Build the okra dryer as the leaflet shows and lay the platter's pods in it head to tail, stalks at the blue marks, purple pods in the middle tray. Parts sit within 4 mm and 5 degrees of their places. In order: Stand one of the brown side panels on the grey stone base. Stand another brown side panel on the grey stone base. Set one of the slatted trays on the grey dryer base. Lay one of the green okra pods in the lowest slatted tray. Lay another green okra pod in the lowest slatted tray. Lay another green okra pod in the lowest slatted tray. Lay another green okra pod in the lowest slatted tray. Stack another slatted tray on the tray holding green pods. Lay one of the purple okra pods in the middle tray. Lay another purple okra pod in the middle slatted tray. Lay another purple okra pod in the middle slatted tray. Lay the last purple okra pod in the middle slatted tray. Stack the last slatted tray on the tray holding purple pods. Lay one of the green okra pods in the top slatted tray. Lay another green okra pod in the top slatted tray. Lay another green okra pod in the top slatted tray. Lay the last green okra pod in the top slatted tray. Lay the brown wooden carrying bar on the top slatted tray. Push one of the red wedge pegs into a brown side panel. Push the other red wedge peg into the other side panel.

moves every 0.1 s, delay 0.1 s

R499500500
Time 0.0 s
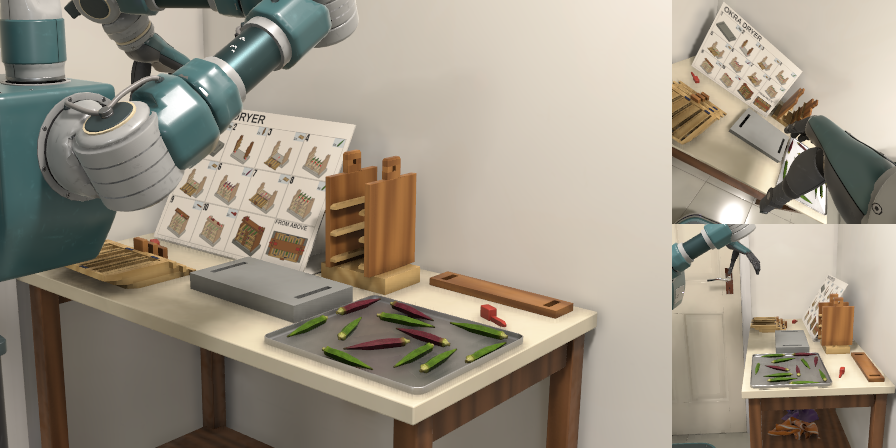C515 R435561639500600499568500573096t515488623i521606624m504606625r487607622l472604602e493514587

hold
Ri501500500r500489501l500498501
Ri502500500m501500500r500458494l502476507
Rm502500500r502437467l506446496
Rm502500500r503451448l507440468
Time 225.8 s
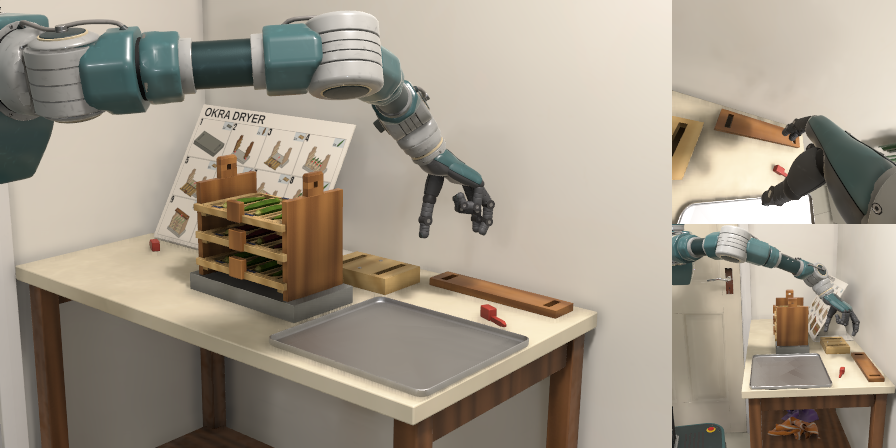C515 R546609663499600493590504544089t515495625i523598625m506599626r490540566l478539560e503530581

B499482538
B499491518
hold
hold
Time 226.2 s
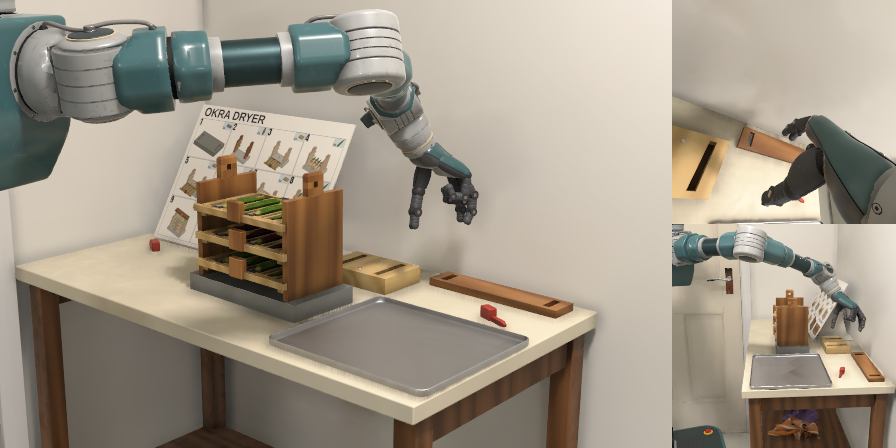C515 R544609673500600492586504550089t515495625i523598625m506599626r490540566l478539560e507530587

R499499499
hold
hold
hold
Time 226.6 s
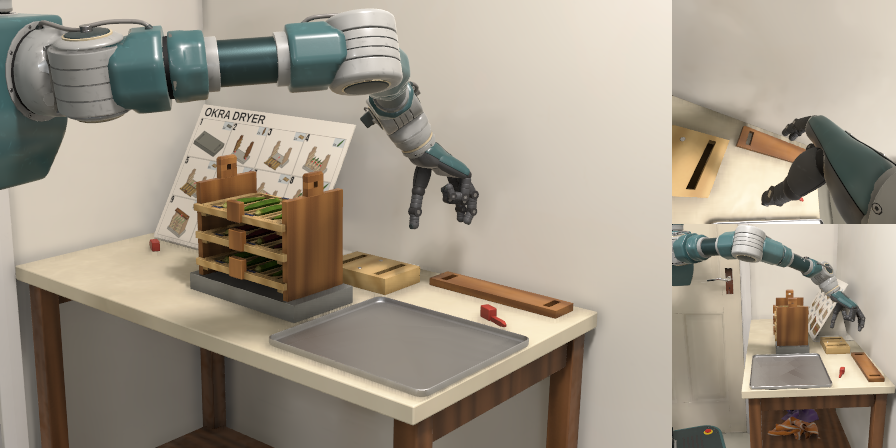C515 R544609672500600493586504550089t515495625i523598625m506599626r490540566l478539560e507530586

hold
R515509493501495500500
R531521487502490500500
R543530486504487501500
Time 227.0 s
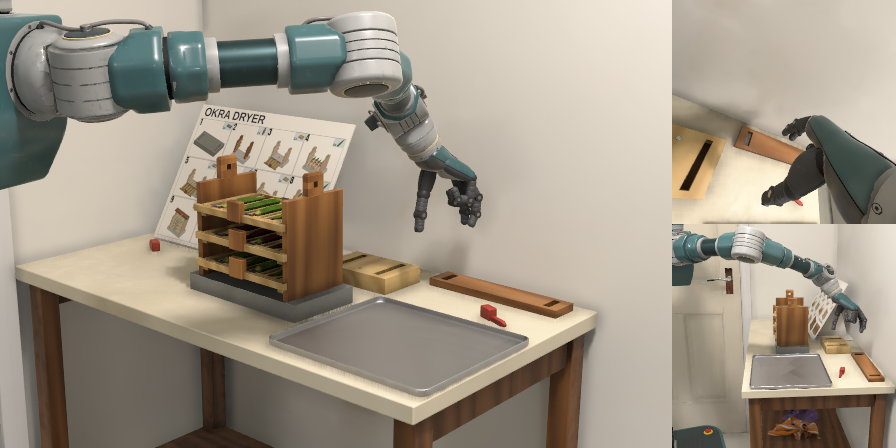C515 R550613670500600494583504556089t515495625i523598625m506599626r490540566l478539560e507533585

R544532492505485501500
R538532496505486500500
R526530499504490499500
R516521500502495498500
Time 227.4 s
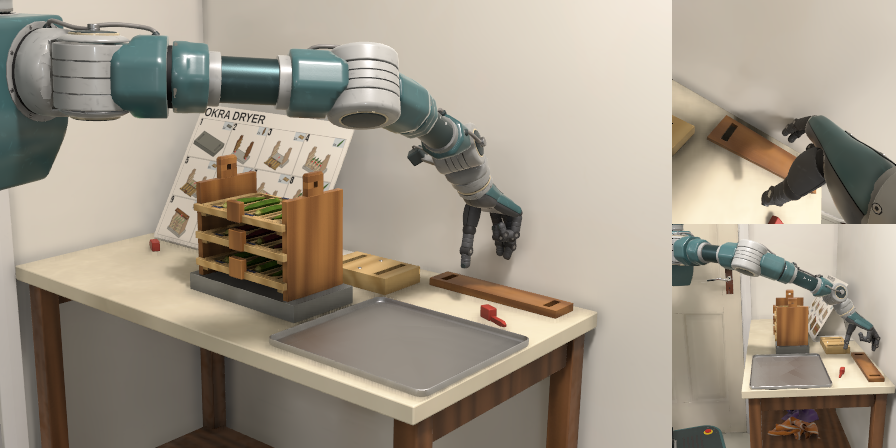C515 R565625667500600500571500570085t515495625i523599625m507591627r490540566l478539560e506544587

R509513503500498500500m500510498
R505506505m499513497
Rm499515496
Rm498517496
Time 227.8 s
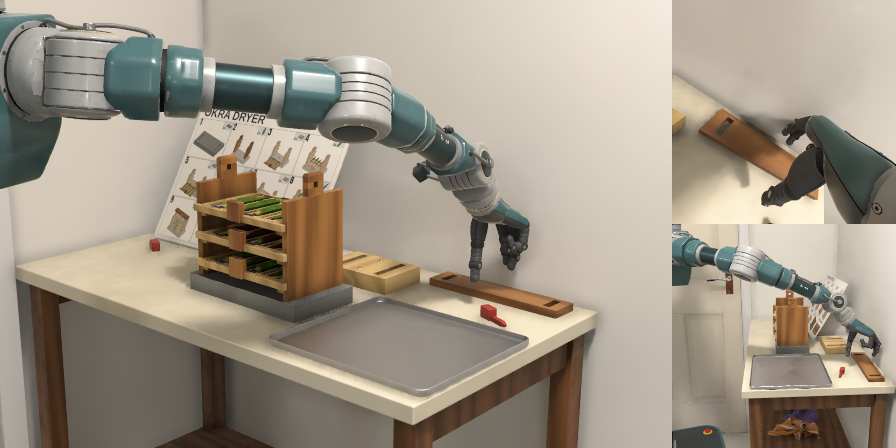C515 R567628666503600503570496572083t515495625i523599625m507588627r490540566l478539560e506546588

R503512505m498520496
R504525504496500504500m498522495
R504533504495499504500m497522494
R503530506m497521494e492519521
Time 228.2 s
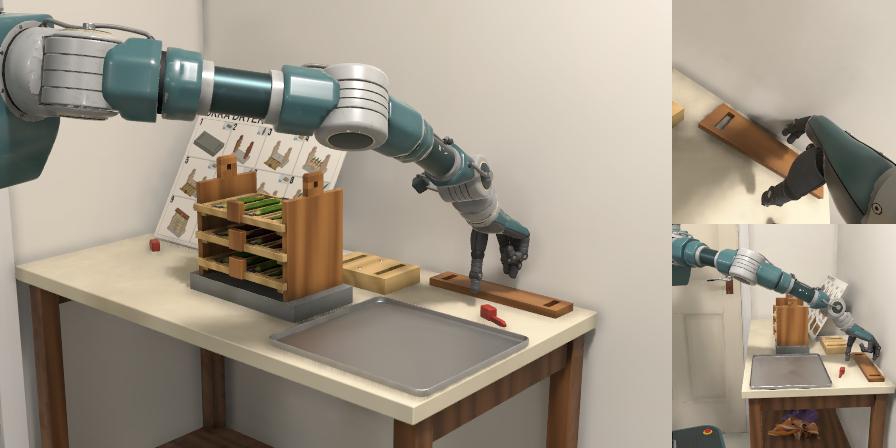C515 R567633665504600504569494572086t515495625i523599625m507592626r490540566l478539560e505549589

R502520508m498521494
R503503503499500501500t500501500i500499501 B500500500
R503503503499500501500m498521495
Ri500499500m499522495
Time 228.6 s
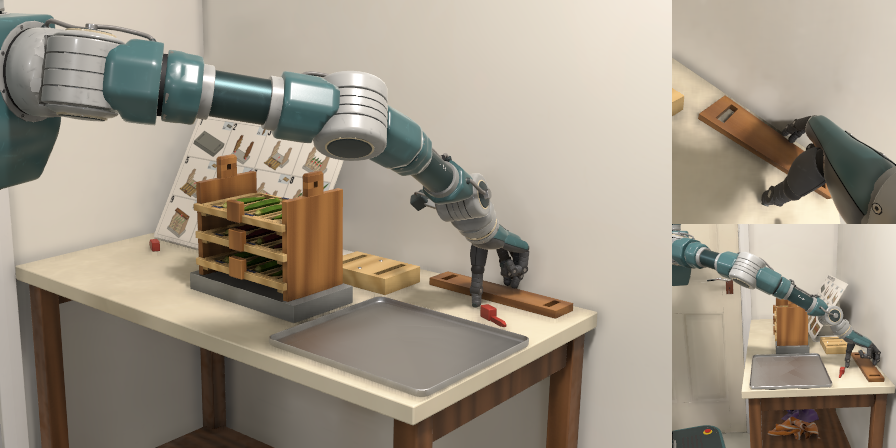C515 R568637665508599509568488572085t515496625i523598626m507593624r490540566l478539560e505551588

Rm498524495
hold
R501500505m497525495
R499498505495501504500m497525495
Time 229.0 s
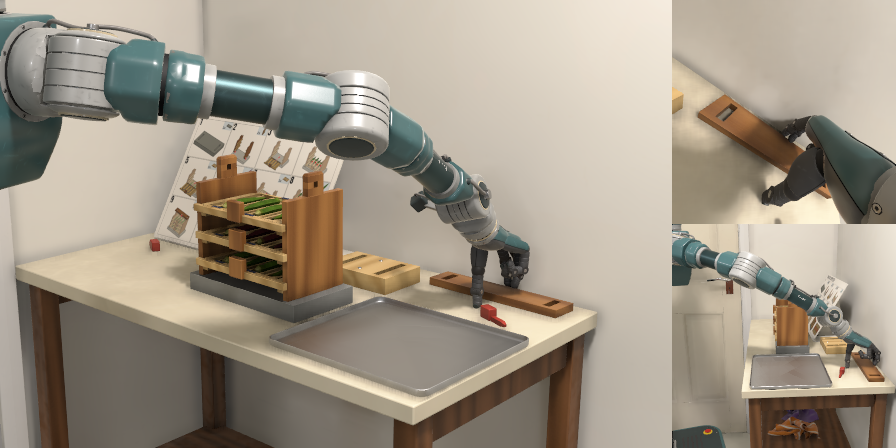C515 R568637665507599508568489572085t515496625i523598625m507594624r490540566l478539560e505551588

R497496505494501505500m497526495
R497496505m497525495
R498496505
Ri501498501m498520494
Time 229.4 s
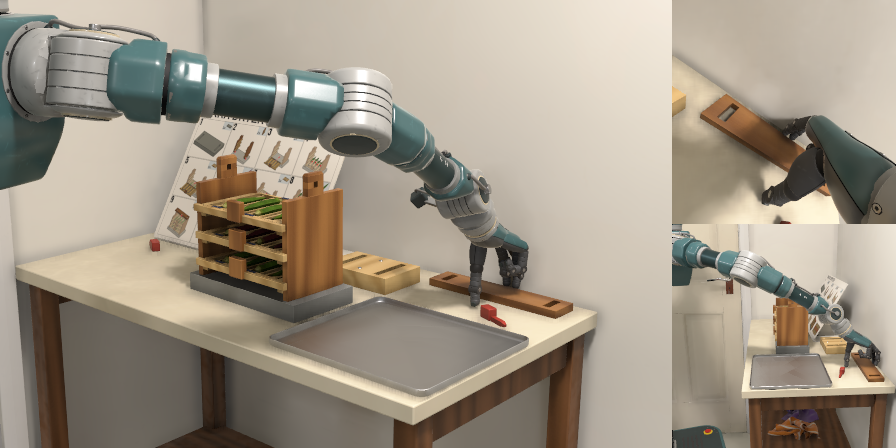C515 R567637664504600504569494572089t515496625i523599625m505601625r490540566l478539560e506550588

Rm499519494
Rt500497500i501500501m499521494
R499498505499500501500t500492499i501505500m499527492
R498498505500500500500i500506499m499527491
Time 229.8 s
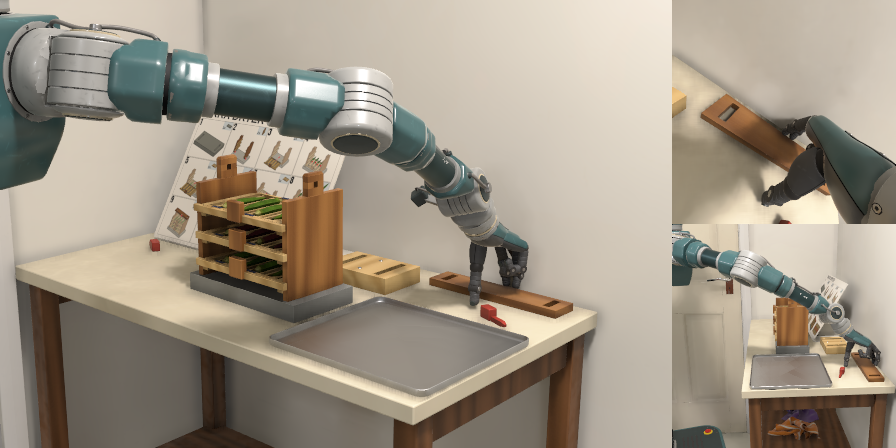C515 R567637664504600504569495572093t515493625i524601625m505602626r490540566l478539560e506550588

Ri500505499m499527491
Rm500526490
Rt500499500i499500500m501525491
Ri500501500
hold
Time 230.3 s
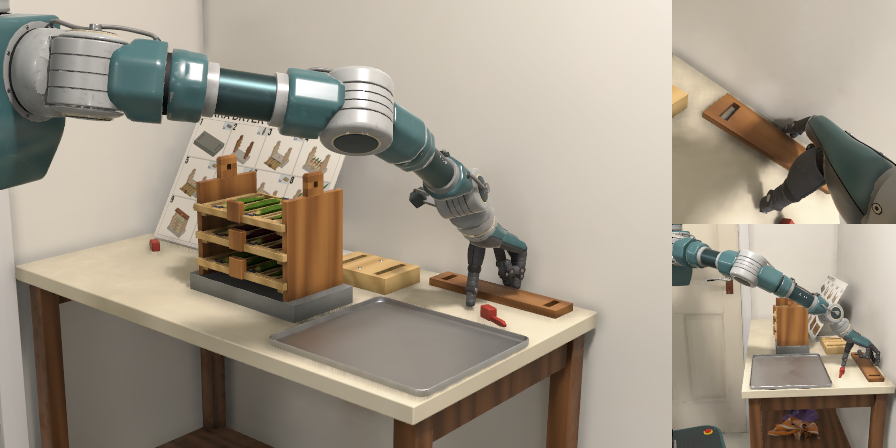C515 R566637664504600504570494571096t515488623i524605624m505606626r490540566l478539560e506550587

hold
R500500506500499501500m501524490
R499502505499499501500
R498503503m501523490
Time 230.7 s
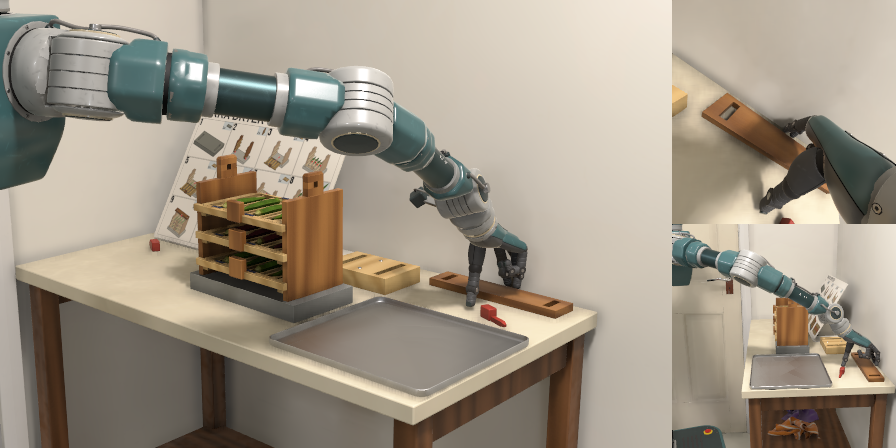C515 R566637664504600504570494571096t515488623i524606624m506607626r490540566l478539560e506550588

R496502502m501522491
R495501500m501520492
R493500499i499498501m501518493
R491500497i499497501m501515494
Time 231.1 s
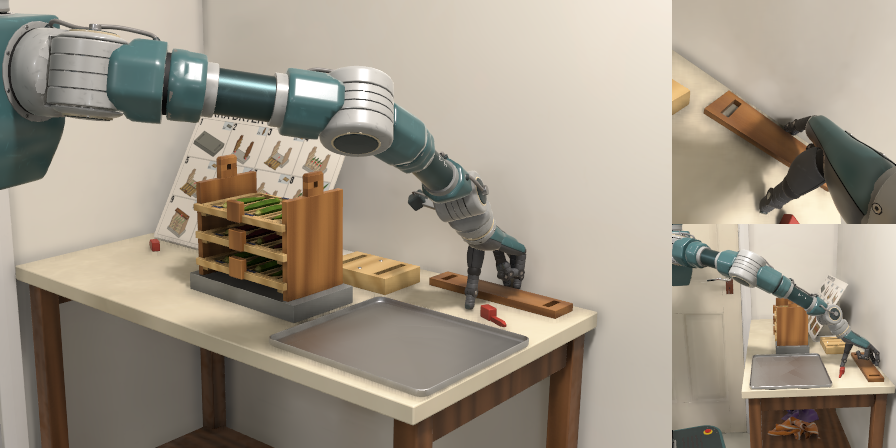C515 R565638663504600504570494572096t515488623i524608623m506614623r490540566l478539560e506549586

R490499497i499496501m501511495
R492497498i500497501m502506497
Rm502500500
Ri501502499m501496502
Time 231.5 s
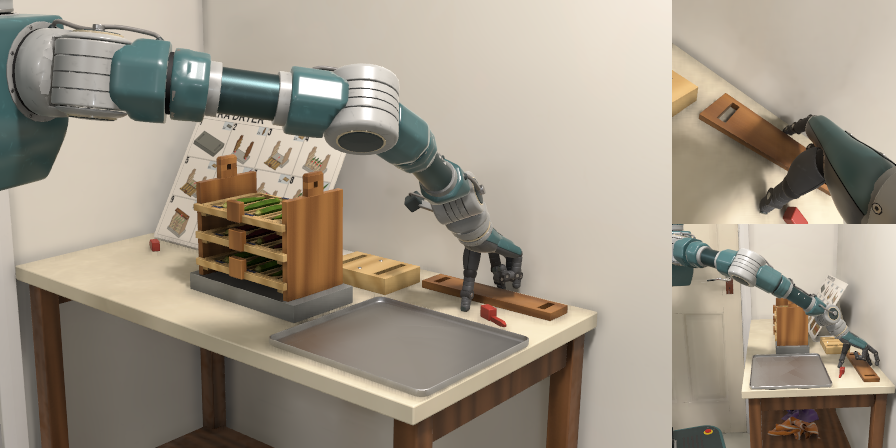C515 R563639662503600503569496572096t515488623i523602626m507623620r490540566l478539560e507548584

Ri501504499m500493503
Rm499488504
Rm499489503
R497499498m499492502
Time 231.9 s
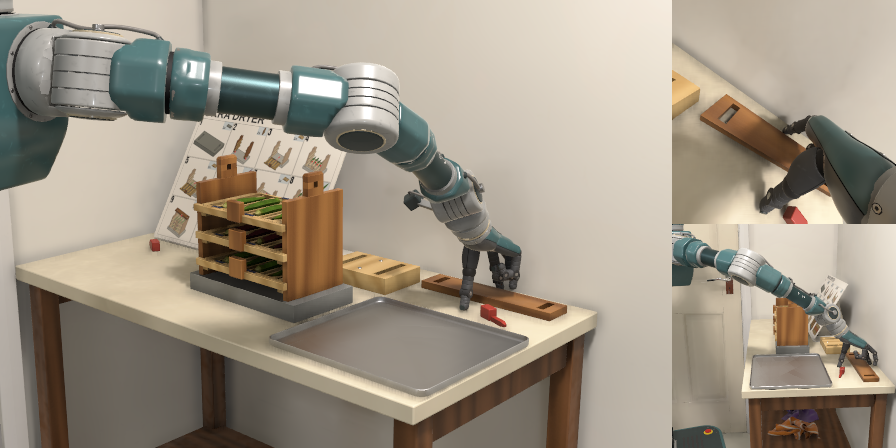C515 R563638662503600503569496572096t515488623i524604625m507612624r490540566l478539560e507548584

R496498497
hold
hold
hold
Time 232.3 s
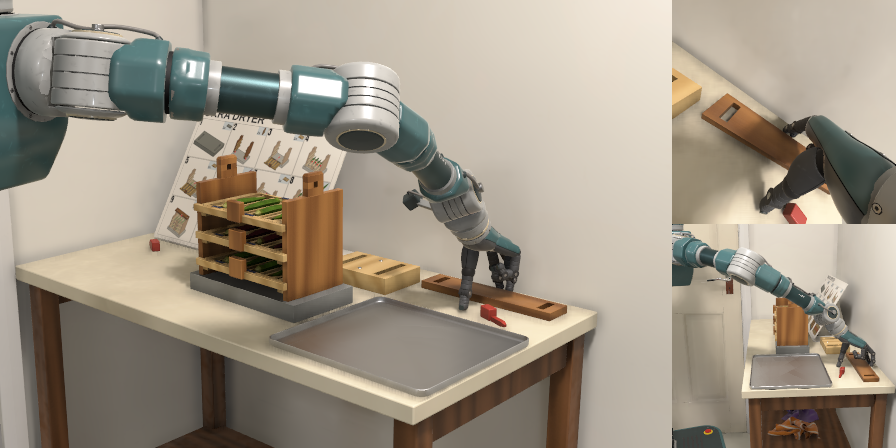C515 R563638661503600503569496572096t515488623i524605625m506607625r490540566l478539560e507548583

R499501501499500501500
R500503503498499502500
R500504503498498502500
R498504502498498502500
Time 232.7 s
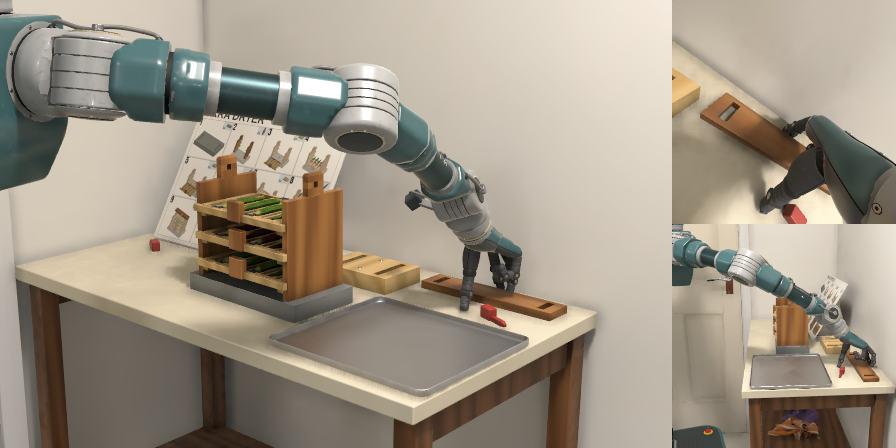C515 R563639662501600501569499573096t515488623i524605625m506607625r490540566l478539560e506549585

hold
R497503499
Rm501500501
Rm501500501
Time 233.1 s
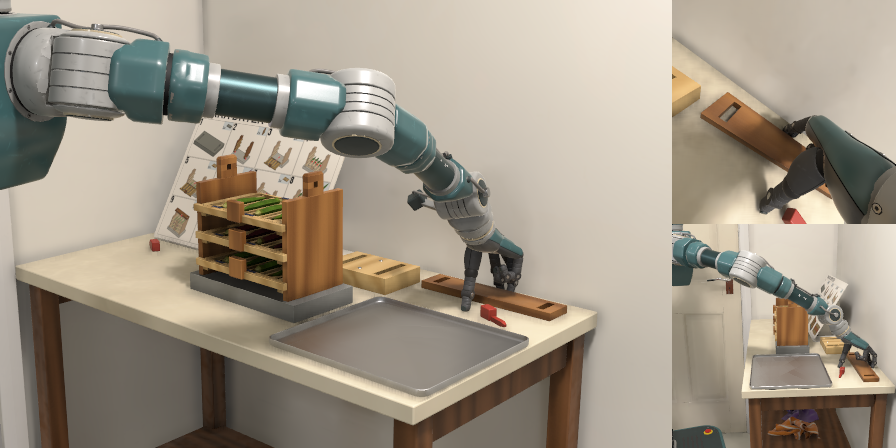C515 R564639662501600501568499574096t515488623i524605625m506606625r490540566l478539560e506550586

Rt500503501i500497501m501496501
Rt500505501i500495500m500494500
Ri500496500
Rt500505501m500494501
Rt500507501i500505499m500493501
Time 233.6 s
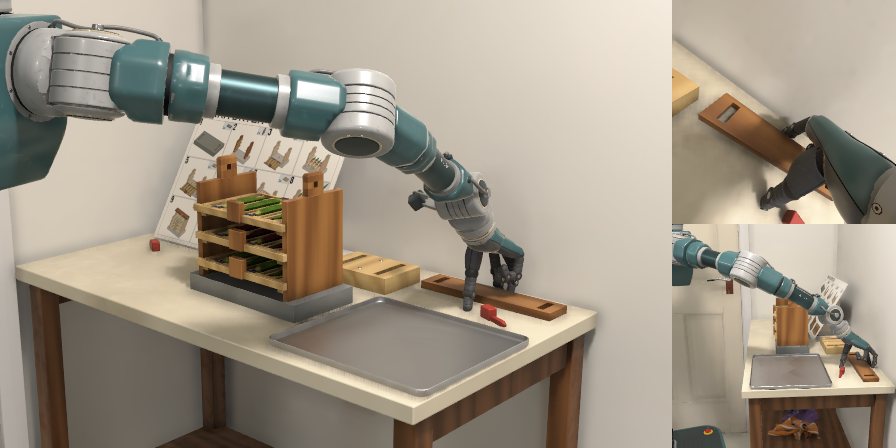C515 R564639663501600501568499574095t515491624i524599626m506604624r490540566l478539560e506550586

Rt500507501
hold
Rt500505500m500493501
Rt500505500
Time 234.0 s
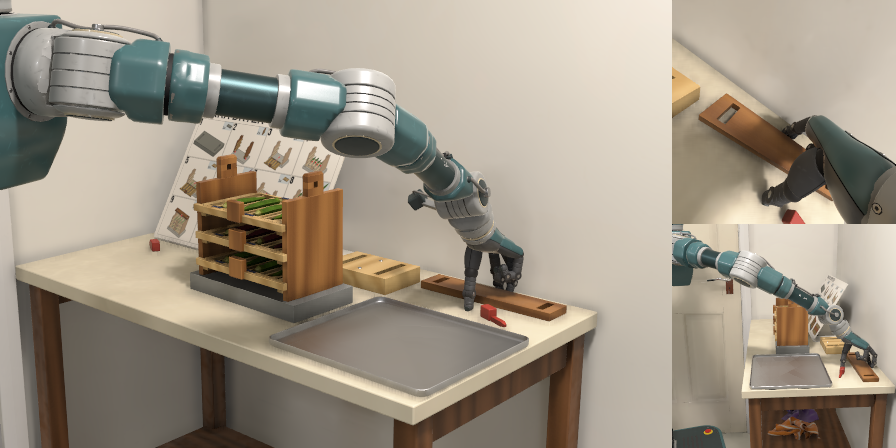C515 R564639663500600501568499574091t515496624i524602626m506602625r490540566l478539560e506550586

Rt500505500
Rt500506500
Rt500507500
Rt500507500
Rt500508500m500499500
Rt500508500
Rt500509500
hold
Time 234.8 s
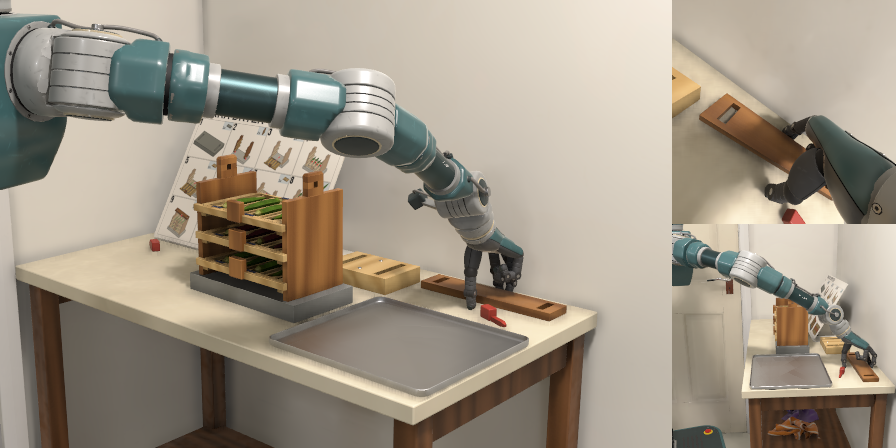C515 R564639663500600500568500574081t515505624i524602626m506602624r490540566l478539560e506550586

Rt500509501
Rt500509501
hold
Rt500506500
Rt500505500
hold
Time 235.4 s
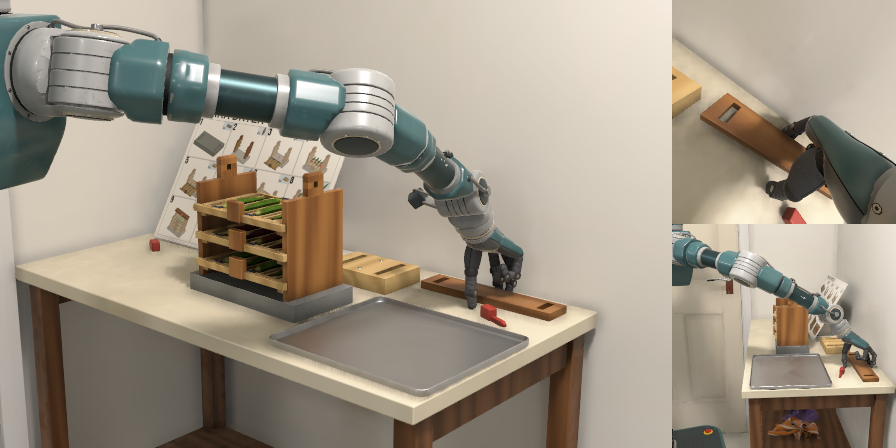C515 R564639662499600500568501574080t514507624i524602626m506602624r490540566l478539560e506550586

hold
Rt501501500m500498501
Rt501505500i500499500m500495501r500500499l501501499
Rt501510500i500497501m500493501r500500497l501500497
Rt501513500i500497501m500493501l501500497
Rr500500497l501500497
Rt501511499i500498500m500494500r500500497l501501497
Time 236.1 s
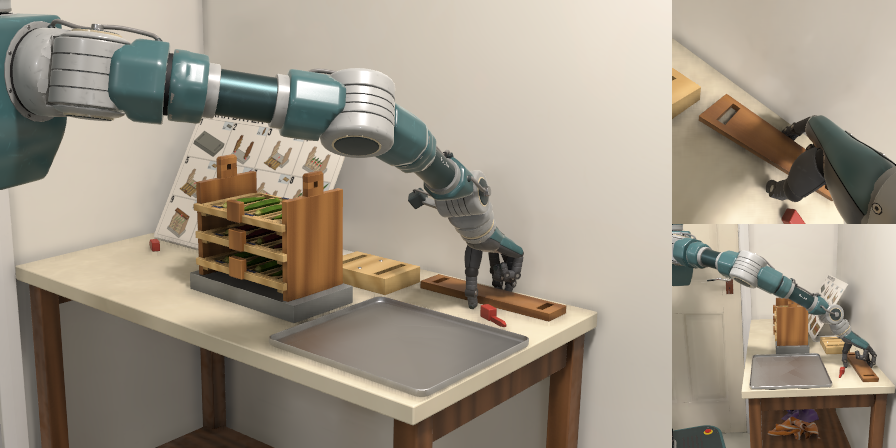C515 R564639663500600500568500574072t515511625i523599627m506597625r490540563l479539557e506550586

Rt501510499i500497500m500494500r500500497
Rt501510499i500497500m500494500r500500497l500500498
Rt500509499i500496500m500493500r500501497l500500498
Rt500508499l500500498
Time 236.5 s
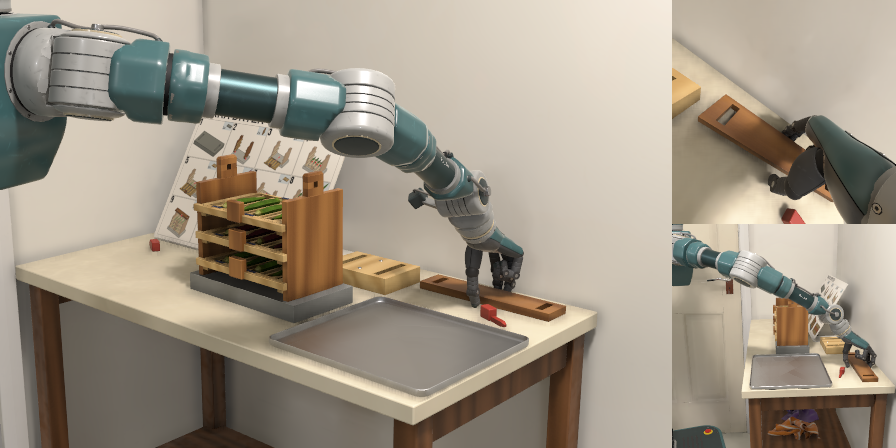C515 R564639663500600500568500574062t515518624i523595627m506594625r490540560l479540554e506550586

Rt500508499i500496500m500493500r500501498l500501498
Rm500494500r500501498
Rt501506499i500496499m500494500l500501499
hold
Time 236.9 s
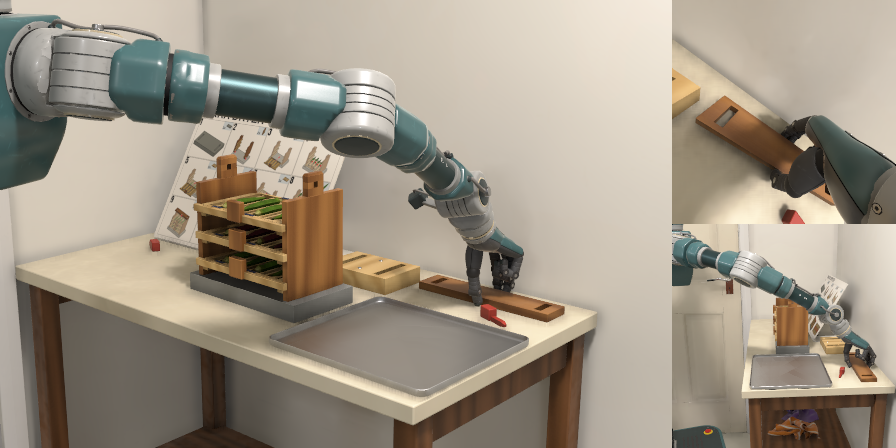C515 R564639663500600500568500574053t515523623i523593626m506590625r490541557l478541552e506550586

Rt501506499i500496500m500494500r499502499l500501499
Rt500507499m500493500
hold
R497500498
R497497498e500495501
R496492497e501492497
R495486496
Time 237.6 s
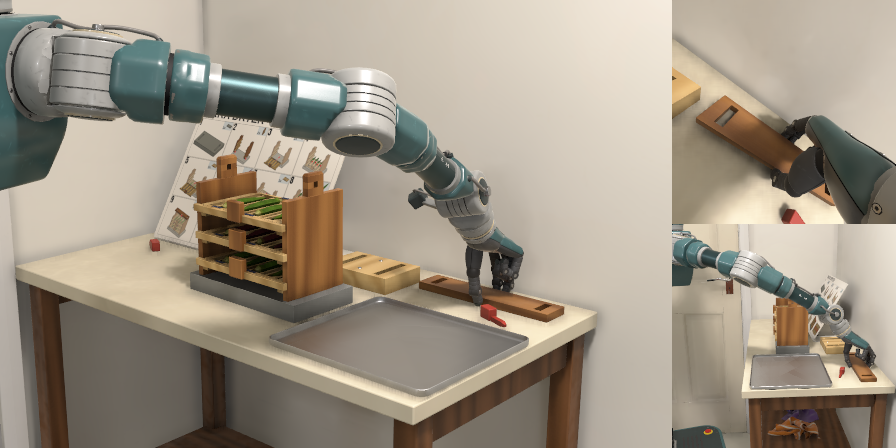C515 R564639662500600500568501574050t515524623i523590626m506589625r490543556l478542551e506548586

R494482495
R493481494
R494487496
hold
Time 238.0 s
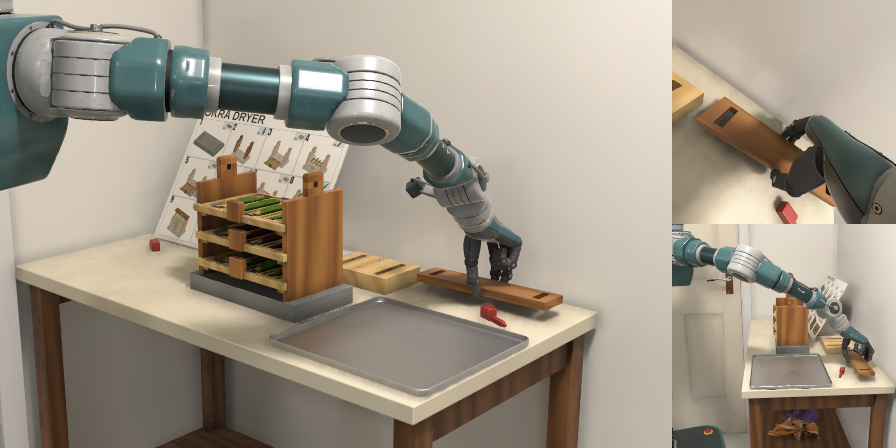C515 R562632661500600500568500574050t515524623i523590626m506589625r490543556l478542551e507544581

hold
hold
hold
hold
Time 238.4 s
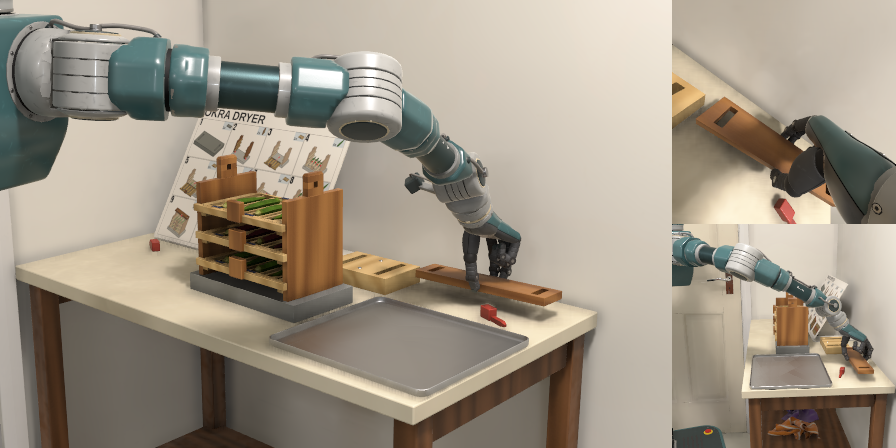C515 R562632661499600500568501574050t515524623i523590626m506589625r490543556l478542551e507544581

R498498500
R498498501
hold
R498499500
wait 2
R490487493
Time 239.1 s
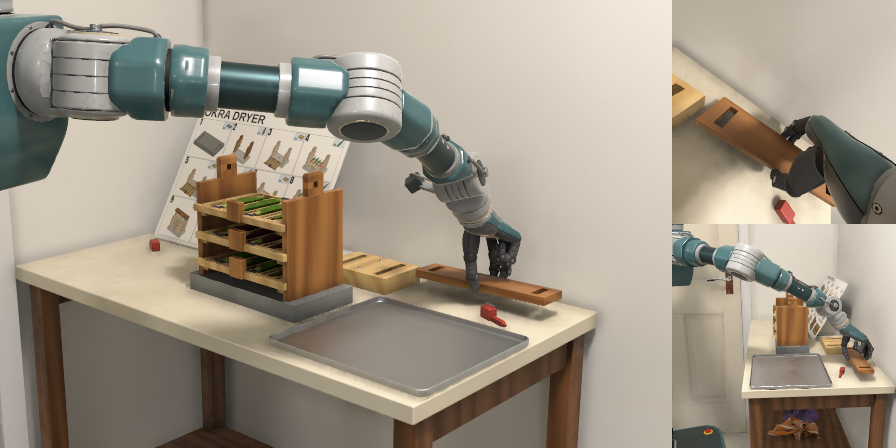C515 R562632661499600500568501574050t515524623i523590626m506589625r490543556l478542551e507544581

R481475487
R471462486
R464458490500501500500
R461456497
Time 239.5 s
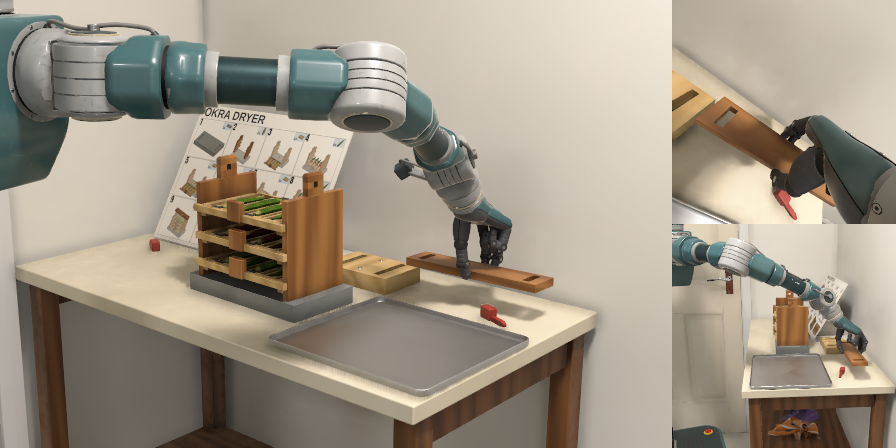C515 R554621657500600500568500573050t515524623i523590626m506589625r490543556l478542551e508537568

R459457502500501500500e498487481
R458458506
R458458507
R458459507499501501500
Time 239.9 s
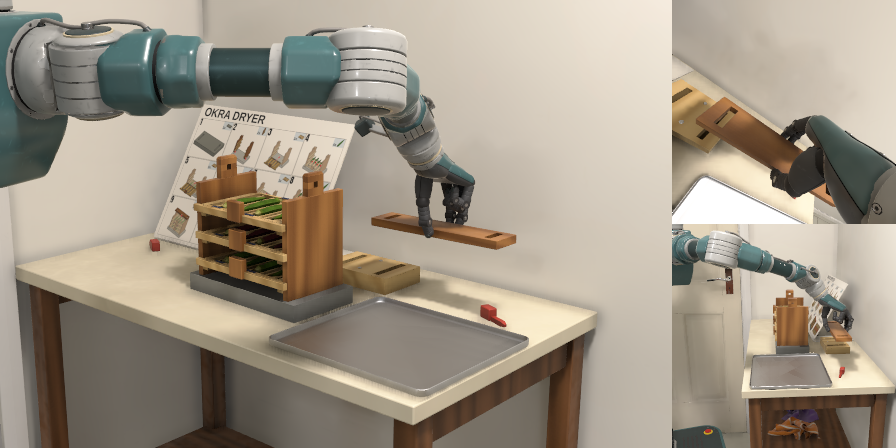C515 R537604658500600500569500572050t515524623i523590626m506589625r490543556l478542551e507533561

R458459507
R457460507500500501500
R455460507
R454462507e500487508
